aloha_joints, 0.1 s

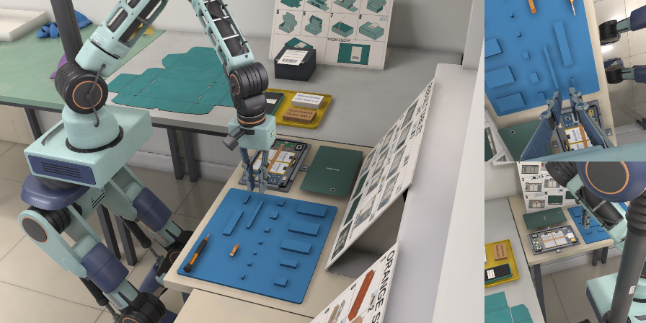R joints -52 47 -65 115 53 56 49, 466 23 834, 0 0 -100, -100 0 0, 18. Torso joints 282. Base. Camera 889 -959 1642, -35 75 -57, 93 37 -8
[-0.915, 0.812, -1.139, 2.000, 0.925, 0.979, 0.863, 0.13, 0.282, 0.000, 0.000, 0.000]

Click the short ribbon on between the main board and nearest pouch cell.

[-0.784, 0.817, -1.132, 1.981, 0.916, 0.982, 0.755, 0.13, 0.282, 0.000, 0.000, 0.000]
